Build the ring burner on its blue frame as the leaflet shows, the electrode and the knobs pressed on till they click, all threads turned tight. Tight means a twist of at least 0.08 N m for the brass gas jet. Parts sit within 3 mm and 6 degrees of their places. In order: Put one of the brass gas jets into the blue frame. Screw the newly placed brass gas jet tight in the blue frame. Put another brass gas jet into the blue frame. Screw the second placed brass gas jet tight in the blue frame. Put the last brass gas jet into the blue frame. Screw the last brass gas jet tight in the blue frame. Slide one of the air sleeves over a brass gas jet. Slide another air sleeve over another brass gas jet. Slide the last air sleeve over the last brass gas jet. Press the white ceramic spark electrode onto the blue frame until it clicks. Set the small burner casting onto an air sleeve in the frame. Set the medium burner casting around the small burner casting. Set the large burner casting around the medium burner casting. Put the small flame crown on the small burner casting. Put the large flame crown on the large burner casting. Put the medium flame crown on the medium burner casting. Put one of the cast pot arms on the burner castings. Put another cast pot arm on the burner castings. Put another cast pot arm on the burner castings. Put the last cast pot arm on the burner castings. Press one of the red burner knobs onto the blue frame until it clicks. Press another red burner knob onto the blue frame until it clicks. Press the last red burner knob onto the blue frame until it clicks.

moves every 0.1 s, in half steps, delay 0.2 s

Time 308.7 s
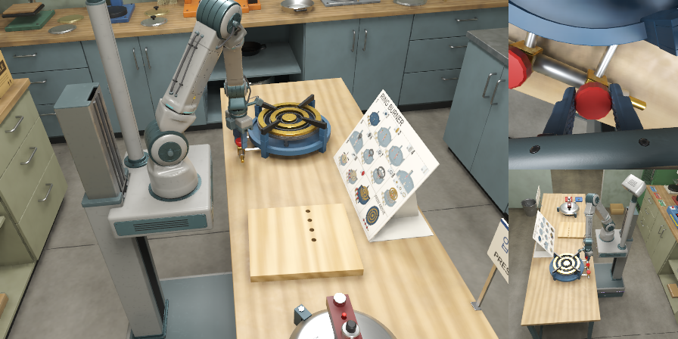C537 R478718577501600501557500418036e473585530

hold
hold
hold
R498478498
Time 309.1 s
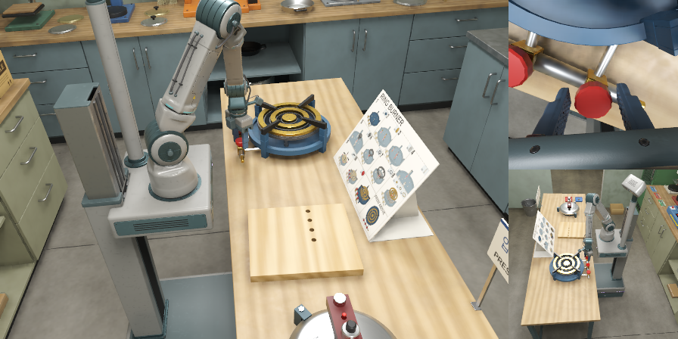C537 R478717577501600501558500418050e473584529

R498452498
R500422498
R502404500
R502396502
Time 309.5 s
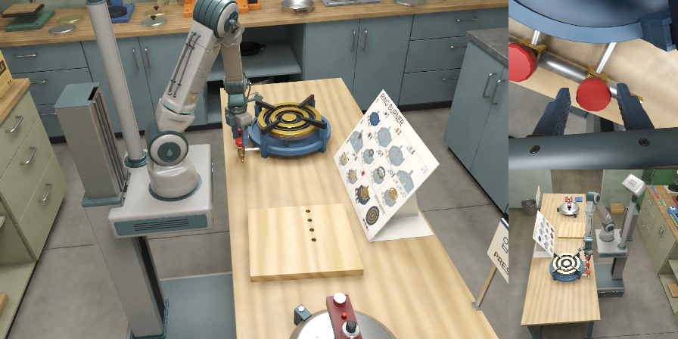C537 R478714577501600501558500418050e470582526

R500398500498500502530e417468456
R498414500e425476471
R500436500e436482486
R500466500e463490496
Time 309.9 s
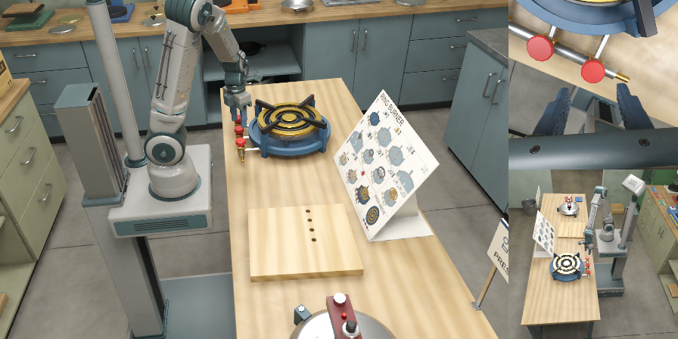C537 R478692577501600501558500418055e454574515

R500488500e488498497
Re500500498
hold
hold
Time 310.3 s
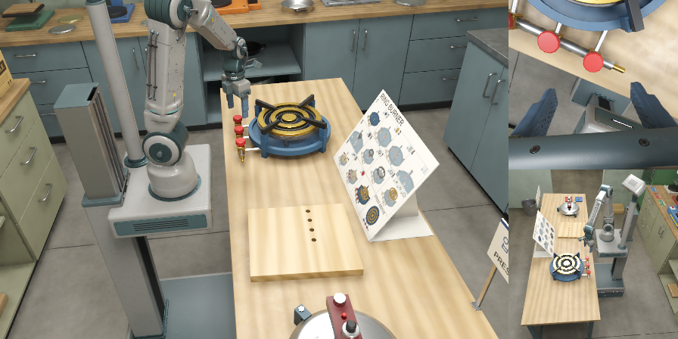C537 R478683577501600500558500418080e445572514

hold
hold
hold
hold
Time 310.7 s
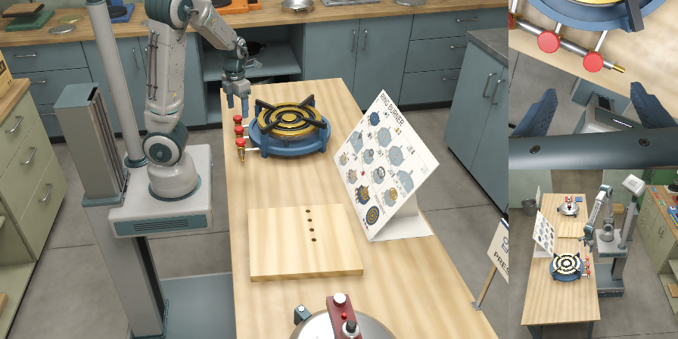C537 R478683577501600500558500418080e445572514

hold
hold
hold
hold
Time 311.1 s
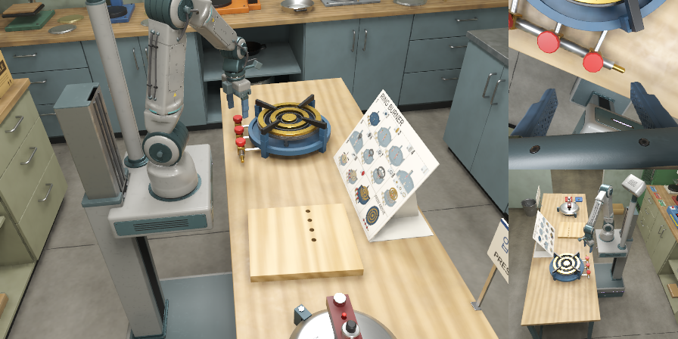C537 R478683577501600500558500418080e446572514

done
